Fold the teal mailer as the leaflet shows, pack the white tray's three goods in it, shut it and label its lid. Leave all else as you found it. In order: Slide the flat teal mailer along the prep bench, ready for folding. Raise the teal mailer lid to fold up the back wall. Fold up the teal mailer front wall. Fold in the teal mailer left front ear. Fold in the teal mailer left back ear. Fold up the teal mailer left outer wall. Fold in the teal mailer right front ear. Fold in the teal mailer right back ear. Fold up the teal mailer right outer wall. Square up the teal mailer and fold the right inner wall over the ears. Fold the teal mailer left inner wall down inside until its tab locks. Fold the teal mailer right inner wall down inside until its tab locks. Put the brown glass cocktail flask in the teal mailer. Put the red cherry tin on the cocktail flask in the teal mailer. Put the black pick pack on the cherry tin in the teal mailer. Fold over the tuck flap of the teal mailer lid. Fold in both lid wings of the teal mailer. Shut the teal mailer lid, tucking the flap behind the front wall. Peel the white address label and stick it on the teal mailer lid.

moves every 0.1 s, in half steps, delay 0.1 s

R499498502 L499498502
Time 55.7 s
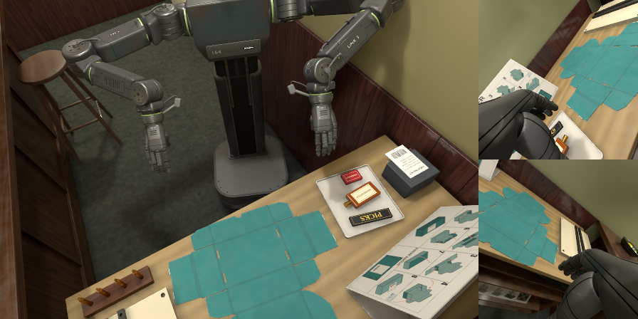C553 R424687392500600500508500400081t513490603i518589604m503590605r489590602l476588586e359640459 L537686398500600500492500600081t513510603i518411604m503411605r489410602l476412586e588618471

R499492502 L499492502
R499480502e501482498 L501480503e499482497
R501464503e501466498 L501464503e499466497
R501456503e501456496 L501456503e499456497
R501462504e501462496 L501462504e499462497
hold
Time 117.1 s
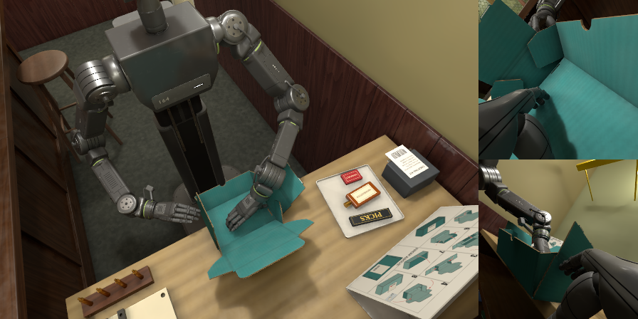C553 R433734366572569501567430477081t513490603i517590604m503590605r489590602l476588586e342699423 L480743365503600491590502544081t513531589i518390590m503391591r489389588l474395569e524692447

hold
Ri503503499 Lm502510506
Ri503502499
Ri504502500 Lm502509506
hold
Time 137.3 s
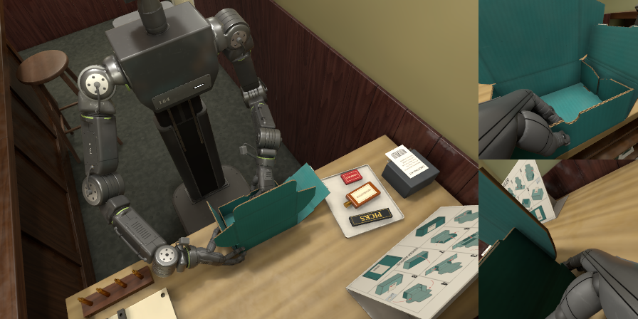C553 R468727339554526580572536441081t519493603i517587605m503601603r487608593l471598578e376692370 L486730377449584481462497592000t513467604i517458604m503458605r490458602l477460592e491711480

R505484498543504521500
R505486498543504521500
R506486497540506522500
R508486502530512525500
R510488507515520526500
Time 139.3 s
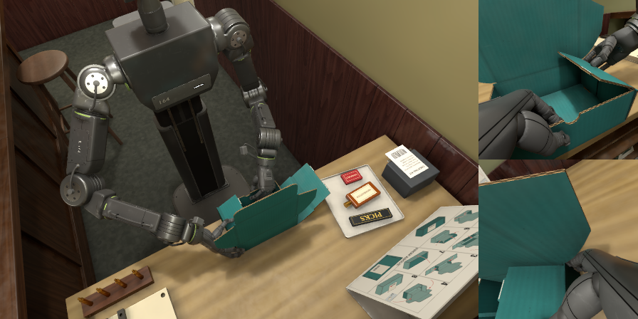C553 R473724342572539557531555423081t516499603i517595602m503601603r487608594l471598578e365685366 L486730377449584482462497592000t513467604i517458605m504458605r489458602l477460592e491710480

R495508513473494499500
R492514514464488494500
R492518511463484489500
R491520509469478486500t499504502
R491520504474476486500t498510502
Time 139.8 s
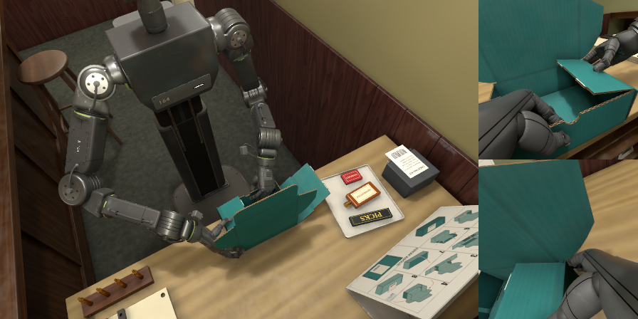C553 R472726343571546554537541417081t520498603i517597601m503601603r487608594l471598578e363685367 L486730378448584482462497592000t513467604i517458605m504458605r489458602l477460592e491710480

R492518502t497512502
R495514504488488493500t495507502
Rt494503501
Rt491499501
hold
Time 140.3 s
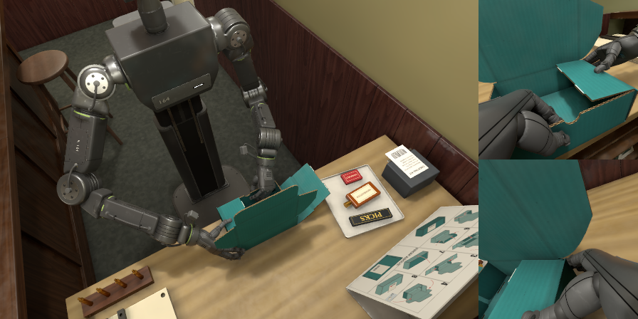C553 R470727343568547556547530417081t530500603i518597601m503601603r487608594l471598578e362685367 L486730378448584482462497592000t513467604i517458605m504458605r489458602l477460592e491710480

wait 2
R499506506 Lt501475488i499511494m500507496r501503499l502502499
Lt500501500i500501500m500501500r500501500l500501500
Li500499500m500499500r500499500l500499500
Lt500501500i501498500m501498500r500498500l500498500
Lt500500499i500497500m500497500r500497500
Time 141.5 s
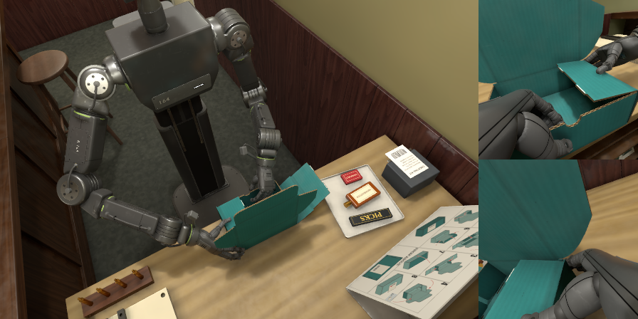C553 R470727343568547556547530417081t529497603i517595602m503601603r487608594l471598578e362685367 L486730377449584481461497592015t513476604i518449605m503448605r489450602l476447593e491710480

Rt478502499i501499500
Rt479503500 Lt500498501r500496500
Rt481504500 Ll500499500
hold
hold
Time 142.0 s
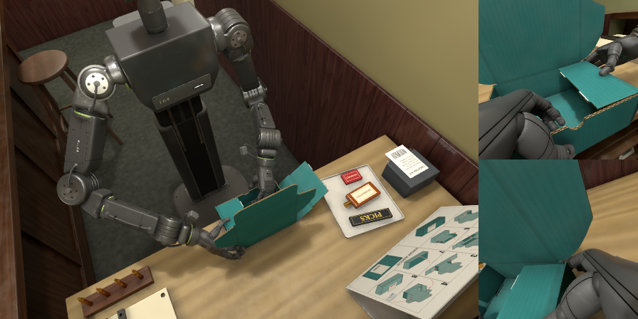C553 R471727343568546557547531418081t523494603i518592603m503601603r487608594l471598578e362685367 L486730377449584481461497592027t513481604i517442605m503441605r489441602l477440592e491710480

hold
hold
hold
L498500499
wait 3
L495460509t500502500i500497500m500498500r500498500l500498500
L495420518t500508500i500492500m500492500r500492500l500492500e527496496
L499394531500508496500t500513500i500487500m500487500r500487500l500487500e570484501
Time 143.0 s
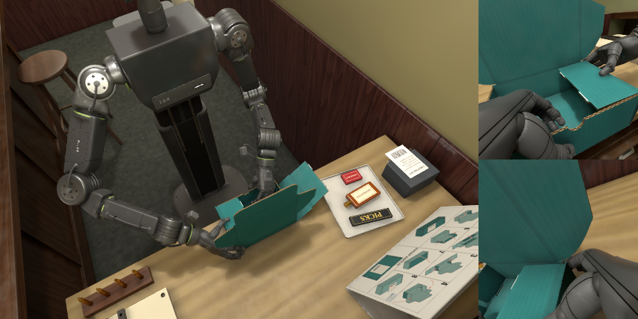C553 R471727343568546557547531418081t523494602i518592603m503601603r487608594l471598578e362685367 L486730377448584481461497592027t513480605i518441606m503441605r489440602l477439592e490710480

L508394543500516491500t500516500i500484500m500484500r500485500l501486499e612468508
L522418553501528485500t500512500r500488500e642448520
L534446559501536478500e655426534
L541466563502542476500l500498499e657406542
L546476566503544474500e648392546
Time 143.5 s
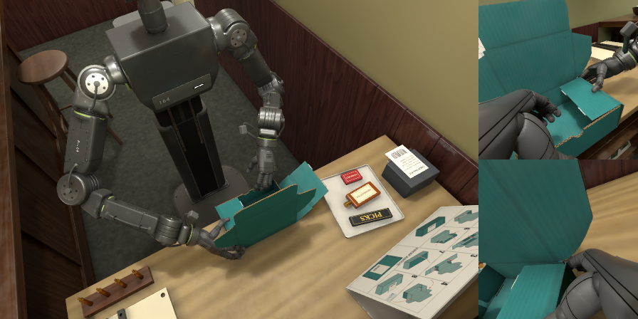C553 R471727343568546557547531418081t523494602i518592603m503601603r487608594l471598578e362685367 L488712385453587486471500596061t512497605i518424606m503424605r489423602l477423591e510704482

L549480565503544474500e625392547
L551482566501544473500
L554486563498546474500
L557492563494546477500
L565500560490546481500
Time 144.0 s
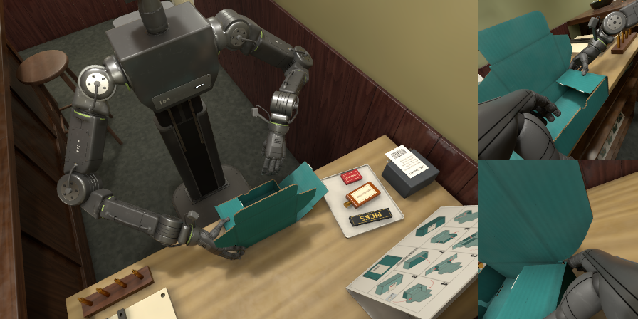C553 R471727343568546557547531418081t523494602i518592603m503601603r487608594l471598578e362685367 L498709398468595499501502600063t512498605i518423606m503423605r489422602l477422590e533685492

L572510560486546483500
L580518554482546488500e528400561
L584526550478544490500e517416552
L588530548475544491500e502446542
L591532547473544490500e490478535
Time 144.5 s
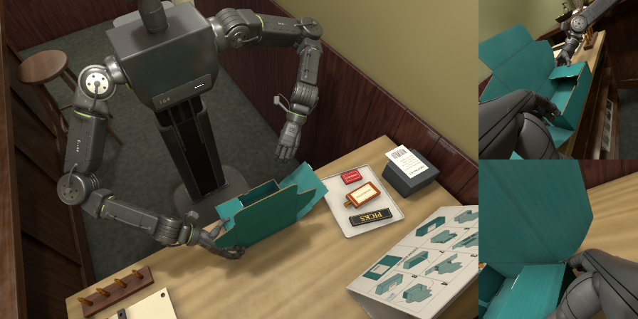C553 R471727343568546557547531418081t522494602i518592603m503601603r487608594l471598578e362685367 L513711409477597498532509594063t512498605i518423606m503423605r489422602l477422590e540665504

L592532548473544492500
L590532548473544492500
L590532548473544492500
L586534542472542494500
L575534504469534506500
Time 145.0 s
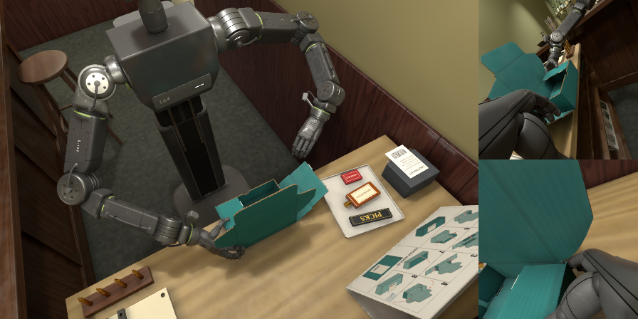C553 R471727343568546557547531418081t522494602i518593603m503601603r487608594l471598578e362685367 L531718417480597487558523578063t512498605i518423606m503423605r489422602l477422590e537665510

L560534460467526519500e502574417
L548536424468520530500e512574381
L541534404469518533500e515564358
L523526399469516533500e517544355
L503514402472516530500e525512366
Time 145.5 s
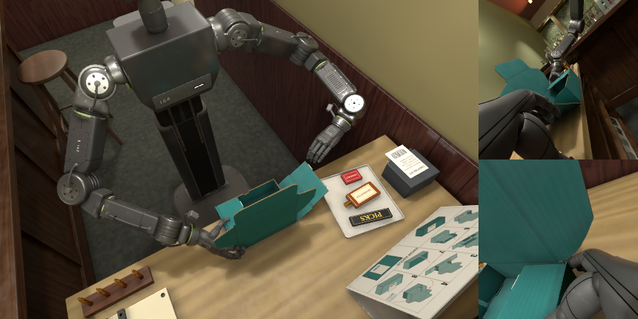C553 R471727343568546557547531418081t522494602i518593603m503601603r487608594l471598578e362685367 L543725411465589471566545560063t512498605i518423606m503423605r489422602l477422590e537678495

Rt475512501i501500500 L471498414479512523500e520496404
Rt474518500 L446482428485510515500e512494445
Rt474519500i501499500 L424472439490508510500
Rt474516500 L414470444493510510500
L412472444493512508500
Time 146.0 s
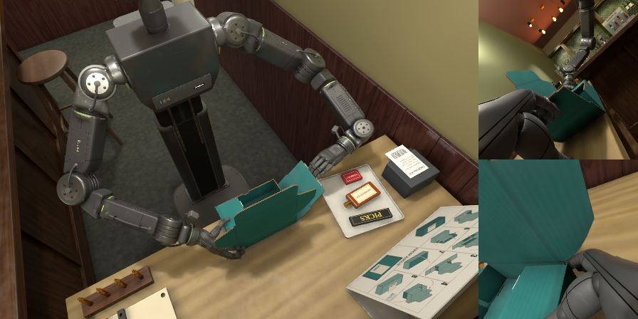C553 R471727344568546557547532418081t521495603i518593603m503601603r487608594l471598578e362685367 L538724394449577463562563546063t512498605i518423606m503423605r489422602l477422590e540680477

Rt474512499 L417476439494514506500
L421480437494514506500
L423484436496516507500
L426492439496516507500e482518436
L430498444497514505500e481514438
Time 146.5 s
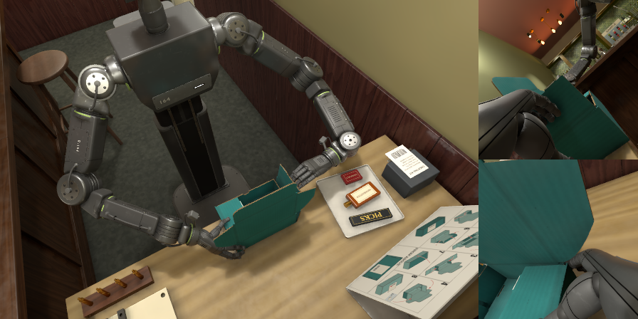C553 R471726343568546557547532418081t520495603i518591603m503601603r487608594l471598578e362685367 L522720382442573465563568538062t512498605i518423606m503423605r489422602l477422590e537684469

L441510454502510496500
L448518465508504486500i500496499
L456524476513502473500
L464524483517500464500
L473522487521500457500i500500501
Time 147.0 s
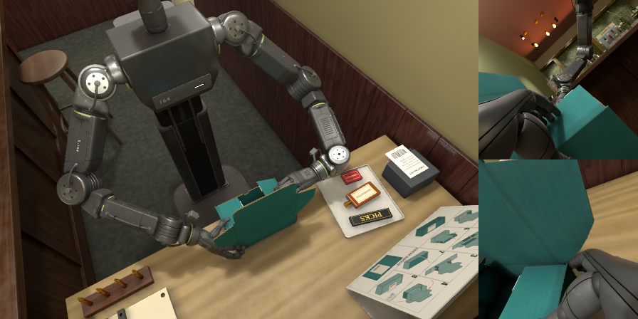C553 R471726343568546557547532418081t520495603i518591603m503601603r487608594l471598578e362685367 L511722374442576471568565535063t512498605i518423605m503424605r489422602l477422590e534686461

L480522491523500453500i500501501m500499501
L483524493523500453500
L487524495522500455500i500501500
L491518495515498467500
hold
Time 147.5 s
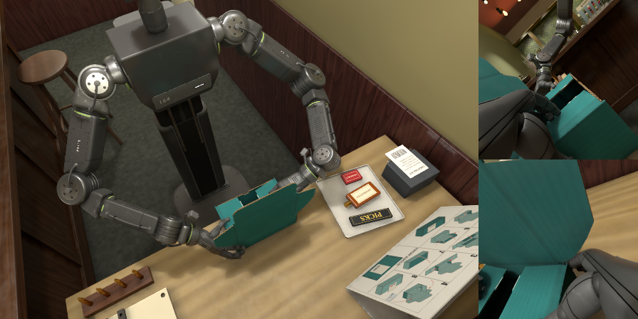C553 R471726343568546557547532418081t520495603i518591603m503601603r487608594l471598578e362685367 L507727372467593484583537542064t512498605i518422606m503421606r489422602l477422590e538682459

L498504499505500491500
L499502502502500496500
Lm501501500
Li500501500
L498500499501500498500t500498500i500499500m500500499r500503500l500507502
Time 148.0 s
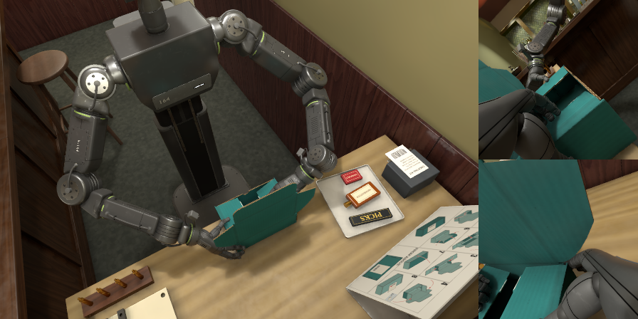C553 R471727343568546557547532418081t520495603i519591603m503601603r487608594l471598578e362685367 L507728372475596487585528544064t512498605i518422606m503422606r489422602l477422590e538680458

L497504496503500495500t500496500r500505500l500509502
L498506492506500489500
L499508493508500486500t500496500r500505500l500505500
L500508496509500484500t500496500r500499500l500503500
L501508498509500484500l500503500
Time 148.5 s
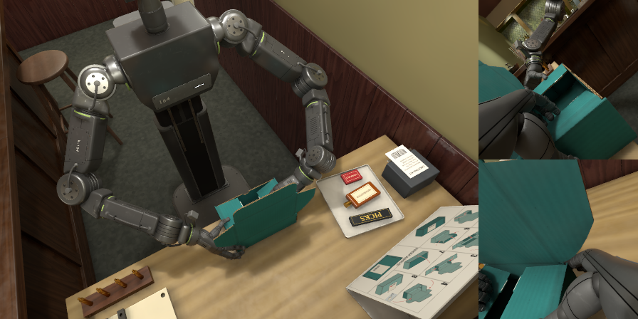C553 R471727344568546557547532418081t520495603i519591603m503601603r487608594l471598578e362685367 L507729371479597489586524545061t513495605i518421605m503421605r489426602l477431592e538680457

L502508501510500482500t500493500i500504501m500503501r500501500l500497500e508484489
L504508502509500484500l500493500
L504508502509500484500i500505500m500504500l500494500
L504506505507500488500t500496500m500504500r500503500
L504506505507500488500t500496500i500504500m500504500r500501500l500501500
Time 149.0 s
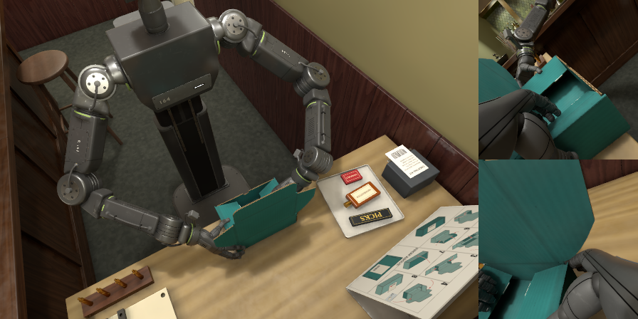C553 R471727344568546557547532418081t515496604i519592603m503601603r487608594l471598578e362685367 L508731372489599495588512546053t513489605i518424606m503424605r489427602l477426592e540678454

L504506505504500488500t500495499i500504500m500504500r500501500l500503500
L505506503506500489500t500495499i500504500m500504500r500501500
L505504503506500489500i500505500m500505500l500503500
L505504503505500491500t500497500i500505500m500505500
L507502504t500496500r500501500l500502500
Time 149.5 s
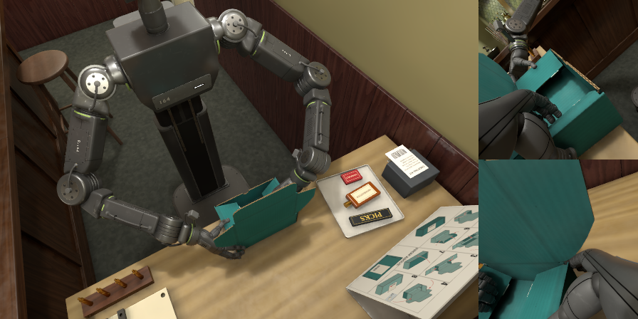C553 R471727344568546556547531417081t515497604i519592603m503601603r487608594l471598578e362685367 L509732372497600499589503546045t513485604i518427606m503427605r489428602l477430592e540676453

L506502506t500496500i500504500l500502500
L508502507t500496500i500504500m500504500r500501500l500503500
L506502506i500505499m500504499r500501500
Lt500497499m500505499l500502500
Lt500497499i500505499m500505499r500501500l500502500
